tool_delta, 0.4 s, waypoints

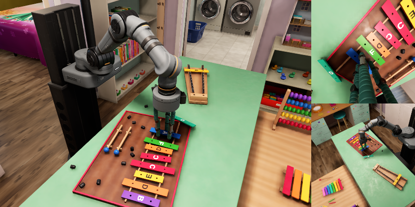R 48 622 670, 0 100 -1, -33 0 -94, 37. Base. Camera 665, 1 58 81, 100 -2 0

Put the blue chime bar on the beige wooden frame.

R513350474500500492493
